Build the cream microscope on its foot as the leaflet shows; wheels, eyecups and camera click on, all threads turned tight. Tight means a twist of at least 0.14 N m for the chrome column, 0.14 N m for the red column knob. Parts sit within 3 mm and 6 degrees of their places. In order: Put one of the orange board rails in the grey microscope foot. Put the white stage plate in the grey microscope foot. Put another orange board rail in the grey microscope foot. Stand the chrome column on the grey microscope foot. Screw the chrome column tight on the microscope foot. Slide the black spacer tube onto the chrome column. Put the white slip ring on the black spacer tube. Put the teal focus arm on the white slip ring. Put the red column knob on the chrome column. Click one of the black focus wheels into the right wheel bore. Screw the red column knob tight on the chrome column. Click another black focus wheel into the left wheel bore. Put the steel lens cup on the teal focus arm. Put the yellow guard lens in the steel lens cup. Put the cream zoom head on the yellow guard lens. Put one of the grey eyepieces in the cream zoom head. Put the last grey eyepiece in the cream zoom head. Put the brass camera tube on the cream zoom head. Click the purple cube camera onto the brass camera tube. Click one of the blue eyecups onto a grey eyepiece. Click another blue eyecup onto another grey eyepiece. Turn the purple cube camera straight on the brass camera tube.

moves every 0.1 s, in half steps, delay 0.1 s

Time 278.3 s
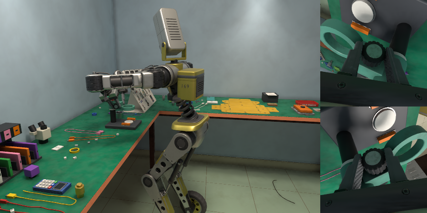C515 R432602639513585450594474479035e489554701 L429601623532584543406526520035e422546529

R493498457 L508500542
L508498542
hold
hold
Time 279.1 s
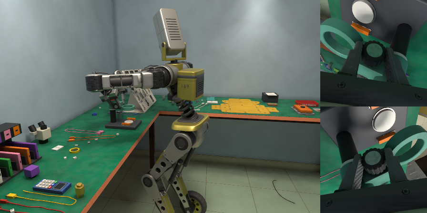C515 R432602639513586450594474480036e488554701 L429602623533585542406527520035e422546529

R503500506e508504509 L497498494
Re507500508
hold
hold
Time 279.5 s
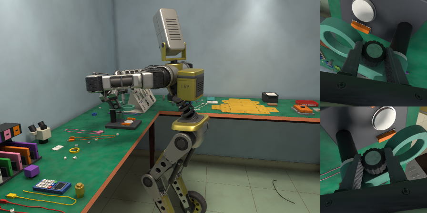C515 R432602639512585448594474480035e489554701 L429602623533583544406526520035e423547528

R502498501497500501500 L498498496502502501500
R501500498497502501511 L498498499502504501511
L497498501
R501498498500500500500 L499500502
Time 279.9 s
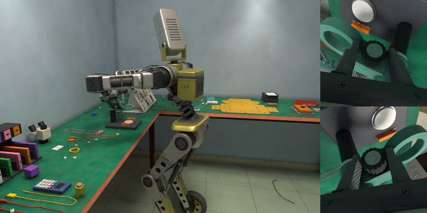C515 R432602639511584448594474479046e489554702 L429601623533583544406526521046e423547528

R500500500500500500500
hold
hold
R499498502 L500498500
R500490512 L494490490
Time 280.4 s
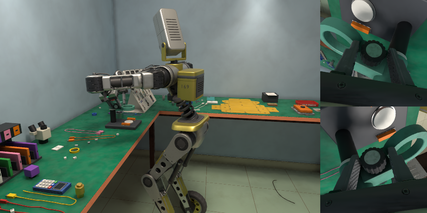C515 R432602639511584448594474479046e489554702 L429601623533583544406526522046e423547528

R500476528 L489476475
R500450544 L482450459e517478463
R501426554 L478426450e521468456
R505420551 L481420452
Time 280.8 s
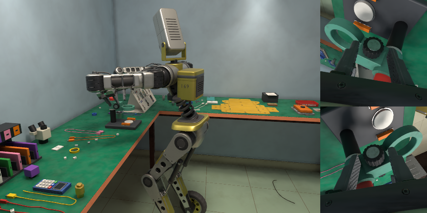C515 R432591647511584448594474479046e492549705 L425591616533583545406525522046e426542521

R508432539 L487432462
R503458523 L493458480
R500486507
hold
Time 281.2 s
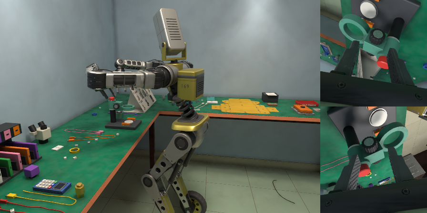C515 R433582653511584448594474479046e494545707 L423581610533583545406526522046e428540517

hold
hold
hold
R496524514512514495540 L500500500
R492546530525528489540
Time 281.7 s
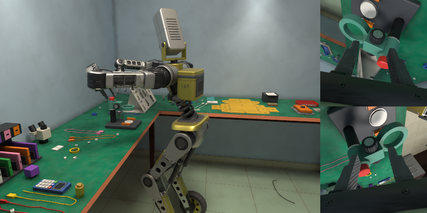C515 R433584653510586450593474474052e494545707 L423582610533583544406526522046e428540518

R488562544533538487540
R485572549537544489527
R488576553540548491500e497496498
R488574553541550493500e496492495
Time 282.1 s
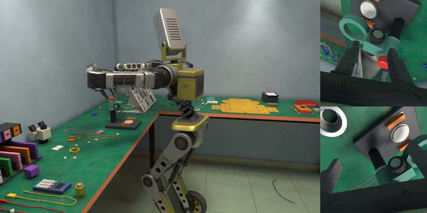C515 R430599664506596472577478440110e494545707 L423582610533583544406526522046e428540518

R486572552539550497500e494498494
R487570550535548499500e491508492
R490554538529538503500e493502492
R494538527519528504500
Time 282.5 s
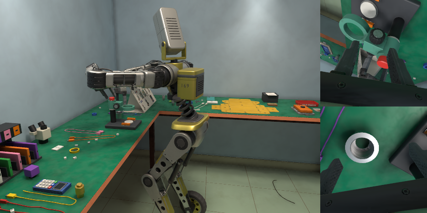C515 R428613674501600496552496415110e492545705 L423582610533583544406526522046e428540518

R496516514510514503500
hold
R500500500
R498500499500500500500
hold
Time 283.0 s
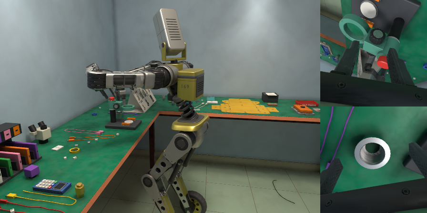C515 R427615676500600500546500411110e491545705 L423582610533583544406526522046e428540518

R498504499500500500480
R488520497
R476536498
R478542499
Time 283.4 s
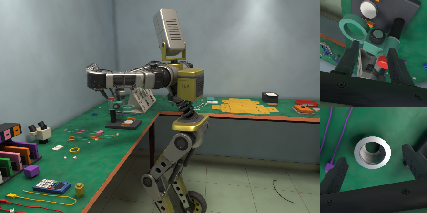C515 R425618675500600500546500411090e489548702 L423582610533583544406526522046e428540518

R487538499
R496530500500500500500
R498520499
hold
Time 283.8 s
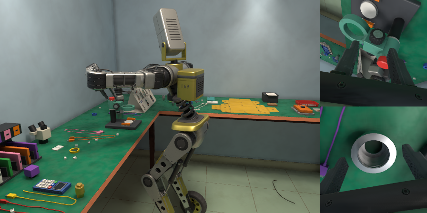C515 R423625675500600500546500411090e488552700 L423582610533583544406526522046e428540518

R500502500
R500500500500500500460
R500500500500500500460
R500500500500500500460
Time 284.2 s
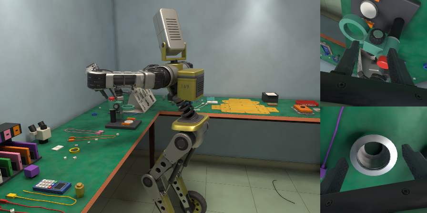C515 R423626675500600500546500411072e488552700 L423582610533583544406526522046e428540518

R500500500500500500490
R500500500500500500490
R500500500500500500490
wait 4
R503460495
R507418488500498500500e505452512
R511390476500496500500e508434509
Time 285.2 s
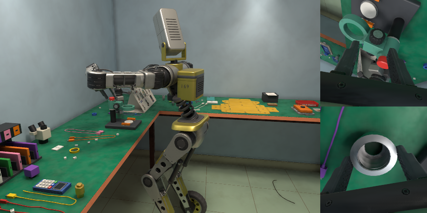C515 R423620674500600500546500411072e488547701 L423582611533583544406526522046e428540518

R517384466500494500500
R519382460500492500500
R522384455500492500500
R529394443500492500500
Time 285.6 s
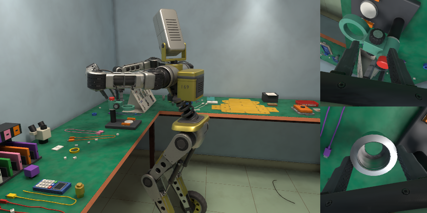C515 R427596667499600500551501414072e490534702 L423582610533583544406526522046e428541518

R537406429500492500500e501446487
R544430412500492500500e494452478
R549456399500492500500e488464472
R553482392500492500500e481478466
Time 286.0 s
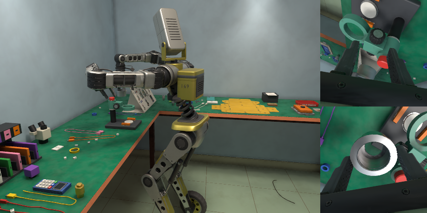C515 R435578650499600501556501417072e489525697 L423582610533583544406526522046e428540518

R552500394499492502500e476486461
R544528412499492502500
R532550437
R516558468
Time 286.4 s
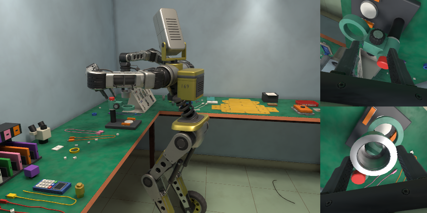C515 R445580630498600501560502420072e484524690 L423582610533583544406526522046e428540518

R504552489
R501532498
hold
hold
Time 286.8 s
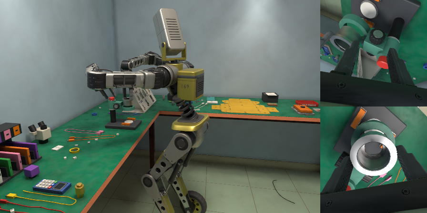C515 R447589627498600500560502420072e483528690 L423582610533583544406526522046e428540518

R499498502
hold
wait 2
R497498501
hold
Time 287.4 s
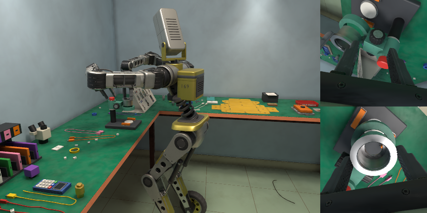C515 R446589628498600501560502420072e483528690 L423582610533583544406526522046e428540518

hold
hold
R502506501
R502512501
R502514501501500498500
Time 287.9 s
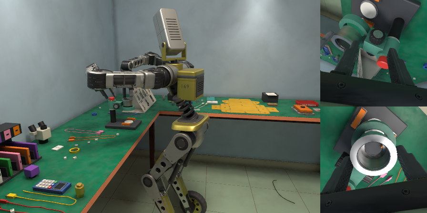C515 R446590628498600501560502420072e483529690 L423582610533583544406526522046e428540518

R500512500
R500512500
R500510500
R500506500
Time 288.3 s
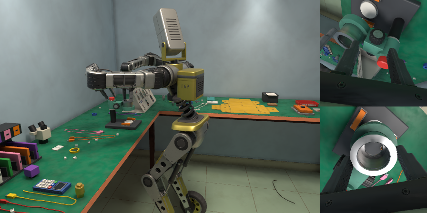C515 R446593628499600501560502420072e482530690 L423582610533583544406526522046e428540518

hold
hold
hold
R500522500
R500540500e496516500
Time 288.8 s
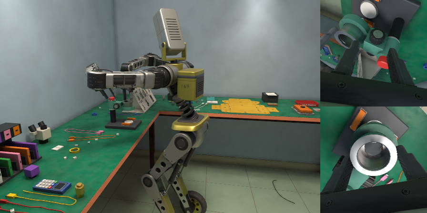C515 R446594628498600501560502420072e482531690 L423582610533583544406526522046e428540518

R500538500e495516497
R500522500e498508499
R500510500
hold
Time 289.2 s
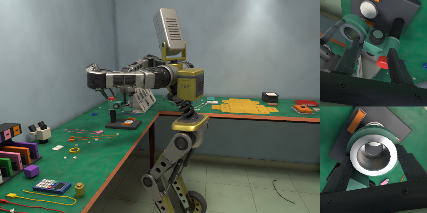C515 R446601628498600501560502420072e481533689 L423582610533583544406526522046e428540518

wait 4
R500502500
hold
hold
R500502500500500500514
hold
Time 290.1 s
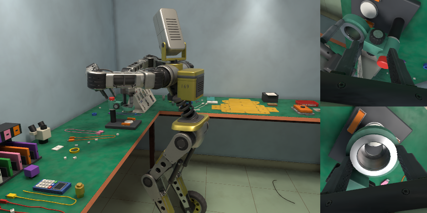C515 R446601628498600501560502420086e481533689 L423582610533583544406526522046e428540518

hold
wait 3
R500494500
R500482500
R500470500
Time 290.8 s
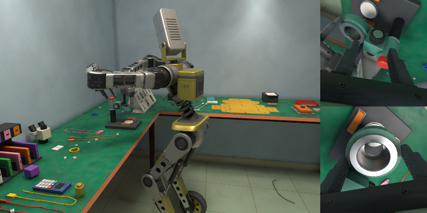C515 R446600628498600501560502420086e481533689 L423582610533583544406526522046e428540518

R502464501
R502470501
hold
hold
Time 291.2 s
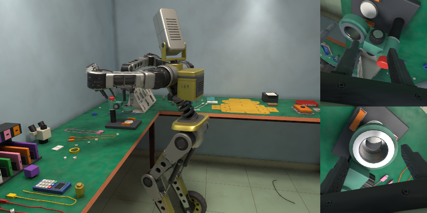C515 R447594628498600501560502420086e482530690 L423582610533583544406526522046e428540518

R500500500
hold
L493508484496500502540
L481524457491498504540
L468540428487496506540
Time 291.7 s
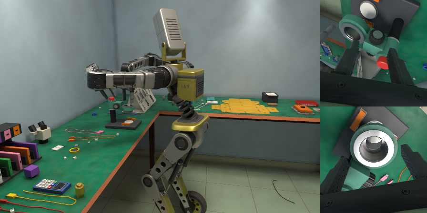C515 R447594628498600501560502420086e482530690 L422583608532585543405525521070e429541516

L457550406484496512524
L452554396481496512500e534506453
L451556393480496511500
L449556392480496511500
